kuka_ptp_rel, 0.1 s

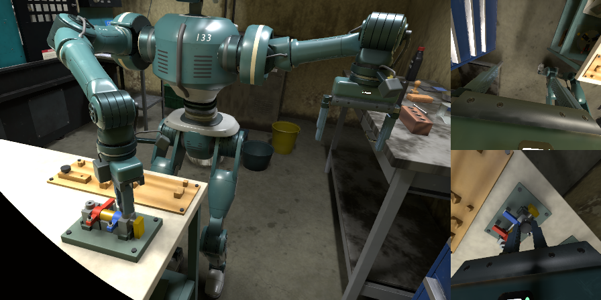R joints 100 -5 -118 55 -64 73 89, 539 41 100, 0 0 -100, 58 81 0, 23. L joints 4 104 6 104 106 -96 16, 356 468 252, 0 0 -100, 0 -100 0, 110. Torso joints 388. Base. Camera 936 335 488, -86 -19 -47, -26 96 7

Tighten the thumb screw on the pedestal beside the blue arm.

R: PTP_REL {A1 1.07, A2 -0.64, A3 -2.36, A4 0.04, A5 2.66, A6 -1.18, A7 12.18}
R: GRIP(13.6)
L: PTP_REL {A1 0.04, A2 -0.05, A3 -0.05, A4 0.01, A5 -0.04, A6 0.00, A7 -0.01}
